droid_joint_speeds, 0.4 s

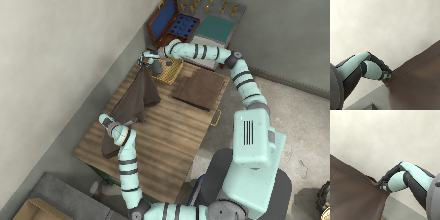R joints 81 73 -55 82 104 -39 36, 662 -251 1230, 38 50 -78, 87 8 48, 0, tips 9 32 104, 18 38 104, 2 42 107. L joints 79 39 -36 89 59 -80 79, 661 74 1229, 46 -32 -83, -88 0 -48, 0, tips 11 -34 105, 19 -41 105, 4 -43 106. Torso joints 277. Base. Camera 162 379 2148, 26 -43 -86, -89 -45 -5

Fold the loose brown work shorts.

[-0.06, 0.25, -0.16, 0.38, -0.01, 0.04, 0.30, 1.00, 0.000, 0.000, 0.000, 0.000, 0.000, 0.000, 0.000, 0.000, 0.000, -0.17, 0.09, 0.01, 0.34, 0.22, -0.25, 0.27, 1.00, 0.000, 0.000, 0.000, 0.000, 0.000, 0.000, 0.000, 0.000, 0.000, 0.002, 0.000, 0.000, 0.000]
